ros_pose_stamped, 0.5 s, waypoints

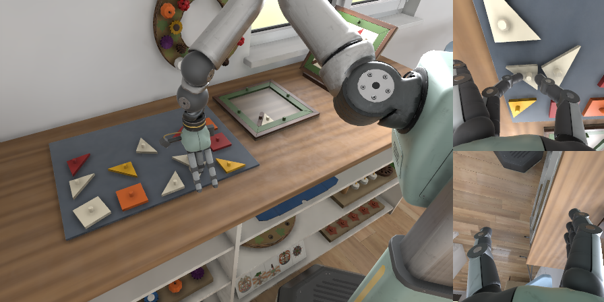R 424 -138 247, -1 -1 -100, 47 88 -1, 126, tips 0 -75 145, 23 74 147, 0 74 147, -23 74 147. L 81 613 35, 1 0 -100, 82 57 1, 19, tips 0 20 145, 23 -100 131, 0 -17 147, -23 -100 132. Base. Camera -505 401 646, 73 15 -67, 23 -97 3
right_pose: {position: {x: 0.4240, y: -0.1384, z: 0.2468}, orientation: {x: -0.244, y: -0.970, z: 0.005, w: 0.004}}
right_gripper: {position: 0.1261}
right_thumb: {thumb_x: 0.0000, thumb_y: -0.0753, thumb_z: 0.1451}
right_index: {index_x: 0.0230, index_y: 0.0737, index_z: 0.1467}
right_middle: {middle_x: 0.0000, middle_y: 0.0737, middle_z: 0.1467}
right_ring: {ring_x: -0.0230, ring_y: 0.0737, ring_z: 0.1467}
left_pose: {position: {x: 0.0812, y: 0.6134, z: 0.0349}, orientation: {x: 0.462, y: 0.887, z: 0.004, w: 0.005}}
left_gripper: {position: 0.0191}
left_thumb: {thumb_x: 0.0000, thumb_y: 0.0197, thumb_z: 0.1446}
left_index: {index_x: 0.0230, index_y: -0.1004, index_z: 0.1312}
left_middle: {middle_x: 0.0000, middle_y: -0.0171, middle_z: 0.1465}
left_ring: {ring_x: -0.0230, ring_y: -0.0996, ring_z: 0.1319}
base: {forward: 0.0000, left: 0.0000, turn_left: 0.000}

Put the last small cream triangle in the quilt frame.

right_pose: {position: {x: 0.4237, y: -0.1382, z: 0.2469}, orientation: {x: -0.244, y: -0.970, z: 0.005, w: 0.004}}
right_ring: {ring_x: -0.0230, ring_y: 0.0736, ring_z: 0.1468}
left_pose: {position: {x: 0.0810, y: 0.6133, z: 0.0349}, orientation: {x: 0.462, y: 0.887, z: 0.004, w: 0.005}}
left_gripper: {position: 0.0000}
left_thumb: {thumb_x: 0.0000, thumb_y: 0.0131, thumb_z: 0.1446}
left_index: {index_x: 0.0230, index_y: -0.1031, index_z: 0.1286}
left_middle: {middle_x: 0.0000, middle_y: -0.0077, middle_z: 0.1458}
left_ring: {ring_x: -0.0230, ring_y: -0.1029, ring_z: 0.1287}
